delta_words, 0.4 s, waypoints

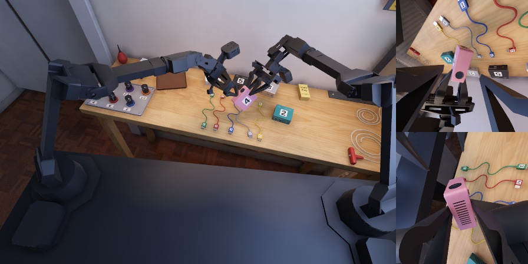R 201 554 570, -55 74 -39, -26 29 92, 29. L 125 522 548, 66 74 13, -40 20 90, 58. Camera 695, 0 82 57, 100 0 0

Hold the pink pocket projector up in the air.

R left 8 up 2 near 1 tipaway 5 ccw 4 tipleft 2 close 10 L right 0 tipaway 0
